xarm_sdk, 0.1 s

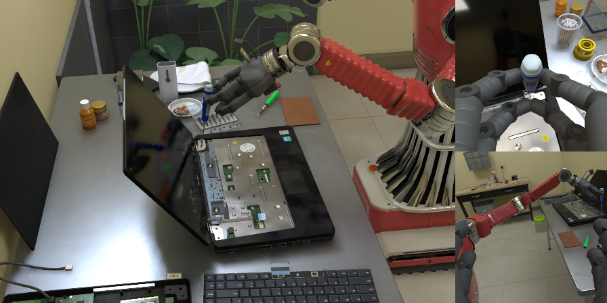R 393 -113 1068, 6 99 -12, 99 -8 -13, 126, tips 18 -74 147, 18 74 147, -18 74 147, -18 -74 147. L 802 439 898, 79 -13 -60, -23 -97 -8, 12, tips 19 14 145, 18 -15 146, -18 -5 145, -18 4 145. Camera 861 1524 1582, -6 -80 -60, -100 10 -3
right.set_servo_cartesian([392.5, -113.4, 1067.7, -133.4, -79.8, 39.5])
right.set_gripper_position(850)
right.move_thumb(18.4, -73.8, 146.7)
right.move_index(18.4, 73.6, 146.7)
right.move_middle(-18.4, 73.6, 146.7)
right.move_ring(-18.4, -73.6, 146.7)
left.set_servo_cartesian([801.6, 438.8, 898.1, -172.0, -52.4, -19.6])
left.set_gripper_position(84)
left.move_thumb(19.2, 13.7, 145.4)
left.move_index(18.4, -14.7, 145.8)
left.move_middle(-18.4, -4.6, 144.9)
left.move_ring(-18.4, 4.3, 145.0)

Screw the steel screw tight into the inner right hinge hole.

right.set_servo_cartesian([392.9, -113.3, 1067.6, -133.6, -79.8, 39.6])
left.set_servo_cartesian([802.9, 440.6, 897.2, -170.2, -51.5, -30.0])
left.set_gripper_position(0)
left.move_thumb(19.1, -18.3, 125.5)
left.move_index(17.4, 31.3, 111.9)
left.move_middle(-18.4, 37.4, 108.9)
left.move_ring(-18.4, -37.7, 109.0)
